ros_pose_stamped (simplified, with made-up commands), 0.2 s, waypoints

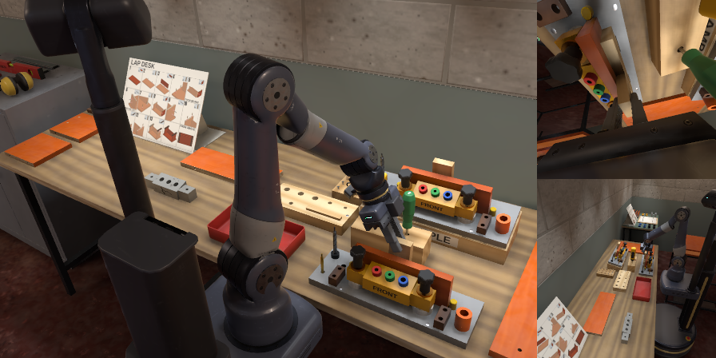R 345 -192 136, 1 -46 -89, 100 1 0, 18. Base. Camera -489 -502 899, 65 52 -55, 58 -81 -9
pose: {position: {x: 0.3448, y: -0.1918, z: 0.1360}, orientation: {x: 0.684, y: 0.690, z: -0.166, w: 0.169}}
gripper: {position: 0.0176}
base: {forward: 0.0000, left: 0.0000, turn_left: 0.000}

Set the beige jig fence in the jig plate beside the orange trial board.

pose: {position: {x: 0.3451, y: -0.1916, z: 0.1328}, orientation: {x: 0.684, y: 0.690, z: -0.166, w: 0.169}}
gripper: {position: 0.0104}
base: {forward: 0.0000, left: 0.0001, turn_left: 0.000}
